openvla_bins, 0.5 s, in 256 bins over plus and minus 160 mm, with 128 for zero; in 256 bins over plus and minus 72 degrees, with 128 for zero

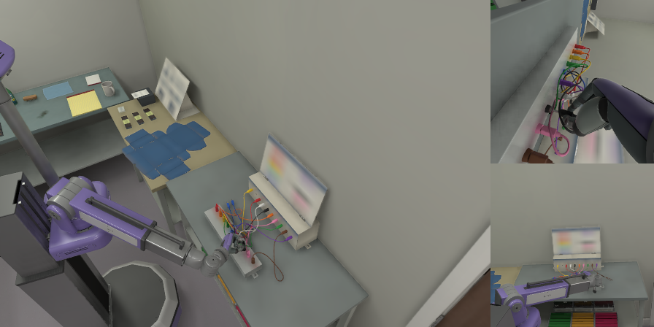R -14 361 1489, 82 14 56, -30 -72 63, 0, tips 17 37 123, 16 59 122, 7 32 70, -8 28 64, -17 31 57. Base. Camera 1392, -3 -71 -70

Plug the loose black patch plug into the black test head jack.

128 134 134 128 128 128 1 128 128 128 128 128 128 128 128 128 128 128 128 128 128 128 128 128 128
